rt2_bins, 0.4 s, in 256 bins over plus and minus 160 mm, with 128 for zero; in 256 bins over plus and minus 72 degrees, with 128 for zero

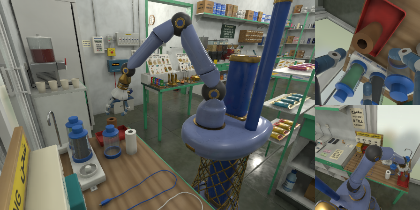R 430 -368 195, 28 -24 -93, 10 97 -22, 82, tips 0 -49 146, 42 24 146, -42 24 146. Base. Camera 696 449 559, -53 -77 -37, -83 56 1

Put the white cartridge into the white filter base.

0 116 194 123 129 126 130 109 128 128 128 128 128 128 128 128 128 128 128 128
